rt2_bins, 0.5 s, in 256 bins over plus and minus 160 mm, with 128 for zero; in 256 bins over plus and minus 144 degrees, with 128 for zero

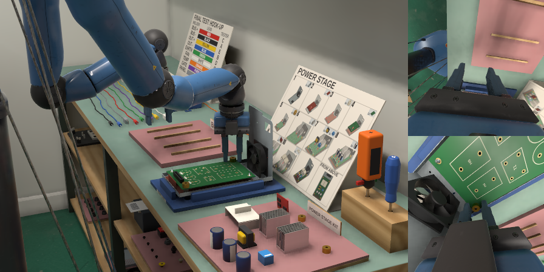R 520 67 60, 0 0 -100, -91 42 0, 27. L 368 252 137, 0 0 -100, 100 0 0, 50. Base. Camera -138 -1462 704, 33 88 -33, 93 -36 -3

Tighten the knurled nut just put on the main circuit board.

0 126 128 134 128 128 161 193 128 128 128 128 128 128 119 128 128 128
